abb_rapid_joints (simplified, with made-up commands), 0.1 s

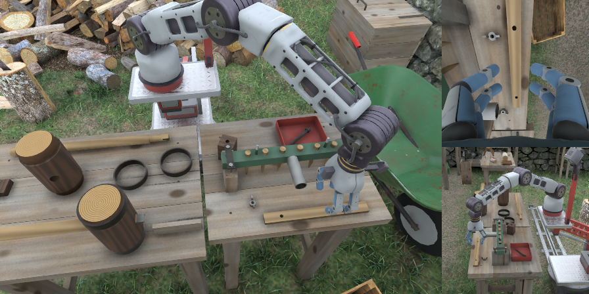R joints -37 60 52 0 68 37, 881 452 99, 0 0 -100, 100 -1 0, 49, tips 19 -33 147, 18 32 146, -18 33 147, -18 -32 147. Torso joints 411. Base. Camera 1194 147 739, -63 5 -78, 11 99 -3
MoveAbsJ [-36.9,59.7,51.8,0.3,68.5,37.2], v10, fine, tool0;
g_MoveTo 49.1;
Set_thumb [18.5,-32.7,146.8];
Set_index [18.4,32.4,146.4];
Set_middle [-18.4,32.7,146.9];
Set_ring [-18.4,-32.2,146.5];
Set_torso [411.0];
Set_base [0.0,0.0,0.0];

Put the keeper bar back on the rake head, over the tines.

MoveAbsJ [-37.1,62.1,53.1,-0.1,64.8,37.6], v300, fine, tool0;
g_MoveTo 49.2;
Set_thumb [18.5,-32.3,146.8];
Set_index [18.4,32.1,146.9];
Set_middle [-18.4,32.4,146.6];
Set_ring [-18.4,-32.3,146.5];
